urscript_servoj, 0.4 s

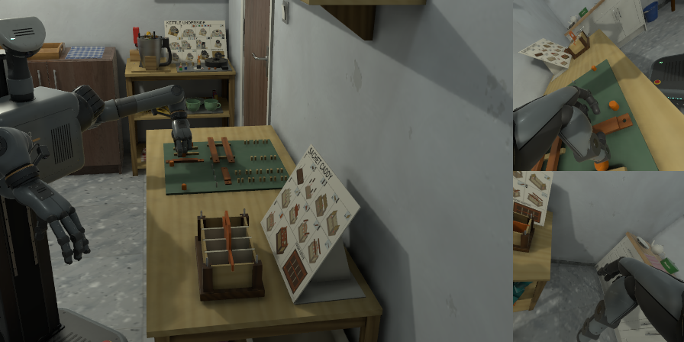R joints 25 65 5 124 62 -98 35, 535 -335 274, 0 0 -100, 100 0 0, 96, tips 17 -13 122, 29 106 123, 6 107 125, -18 107 121. L joints -51 40 64 97 103 -97 -82, 103 637 37, 0 -1 -100, -79 62 -1, 20, tips 18 -21 107, 26 -71 109, 6 -44 75, -13 -40 67. Torso joints 540. Base. Camera 1363 -1011 879, -45 80 -40, 87 49 2
servoj([0.4386, 1.1380, 0.0821, 2.1662, 1.0858, -1.7041, 0.6158]) # right
rq_move(0) # right
set_thumb([0.017, -0.013, 0.122]) # right
set_index([0.029, 0.106, 0.123]) # right
set_middle([0.006, 0.107, 0.125]) # right
set_ring([-0.018, 0.107, 0.121]) # right
servoj([-0.8853, 0.7055, 1.1152, 1.6932, 1.7894, -1.6986, -1.4254]) # left
rq_move(202) # left
set_thumb([0.018, -0.021, 0.107]) # left
set_index([0.026, -0.071, 0.109]) # left
set_middle([0.006, -0.044, 0.075]) # left
set_ring([-0.013, -0.040, 0.067]) # left
set_torso([0.540])
set_base([0.000, 0.000, 0.0000])

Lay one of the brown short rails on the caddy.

servoj([-0.8810, 0.6993, 1.1029, 1.6946, 1.7776, -1.6882, -1.4355]) # left
rq_move(201) # left
set_base([0.000, 0.000, 0.0001])
